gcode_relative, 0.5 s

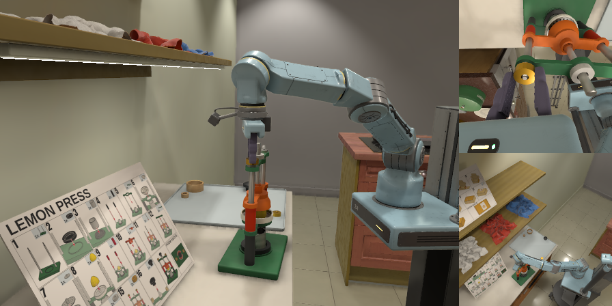R 626 329 300, -1 1 -100, -3 -100 -1, 29. Base. Camera 733 1178 495, -6 -97 -22, -100 6 1

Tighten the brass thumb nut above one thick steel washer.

G91 G1 X-1.0 Y0.4 Z0.0 A0.3 B0.1 C-3.4 S19.2
